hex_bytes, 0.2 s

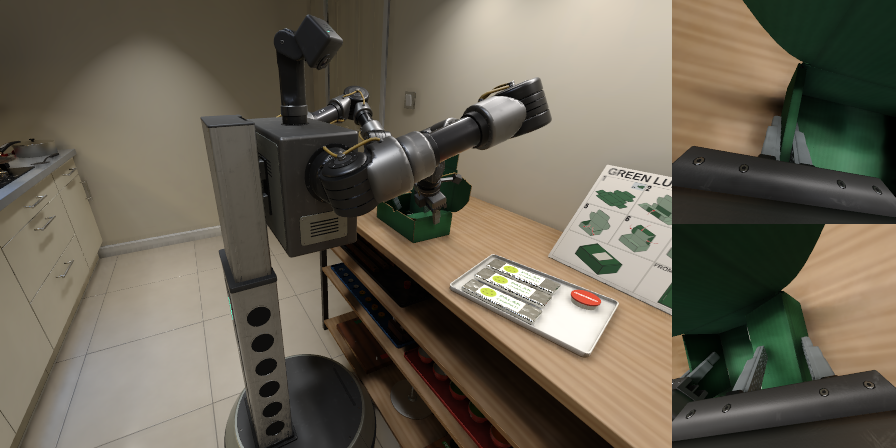R 310 416 969, 26 87 42, 35 32 -88, 49. L 235 462 1172, 46 86 21, 41 0 -91, 10. Base. Camera 499, -1 42 91, 100 1 0

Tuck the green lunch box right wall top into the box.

80A8298886AE8AB7569EE800800800800800800EBA800800800
